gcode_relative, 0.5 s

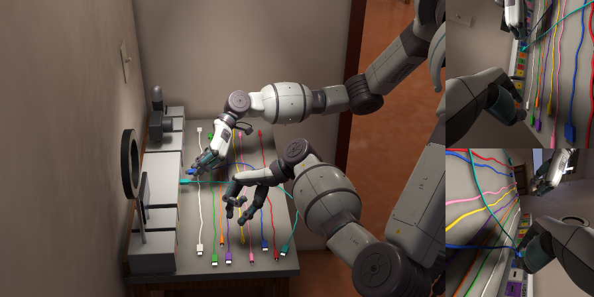R 729 -38 59, 69 31 -66, -30 95 14, 4, tips 18 40 153, 24 73 154, 9 56 79. L 552 203 96, 33 55 -77, -90 44 -7, 8, tips 21 -38 153, 23 -78 155, 9 -54 93. Base. Camera 327 1274 1084, 19 -80 -57, -98 -21 -4

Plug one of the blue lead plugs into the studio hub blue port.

T1 G91 G1 X10.1 Y2.0 Z-10.2 A0.0 B0.0 C0.0 S0.0
T1 M100 (thumb) 0.0 0.9 0.0
T1 M100 (index) 0.1 -1.1 0.6
T1 M100 (middle) 0.0 0.0 -1.2
